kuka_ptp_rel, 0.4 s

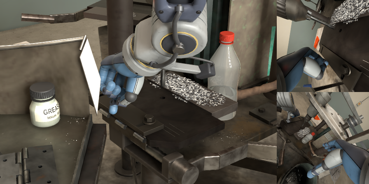R joints 22 -7 35 147 -50 6 62, 529 -60 807, 0 0 -100, 100 0 0, 81, tips 13 -10 103, 18 89 104, 3 90 105, -11 90 102. L joints 37 59 34 110 27 -34 -76, 758 237 577, 14 31 -94, -97 21 -7, 0, tips 18 -37 67, 15 -40 104, 5 -37 63, -8 -34 55. Torso joints 317. Camera 208 599 933, 72 -54 -45, -60 -80 -1

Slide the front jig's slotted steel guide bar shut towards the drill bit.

L: PTP_REL {A1 -1.09, A2 -0.10, A3 -0.02, A4 0.41, A5 0.68, A6 -0.85, A7 0.36}
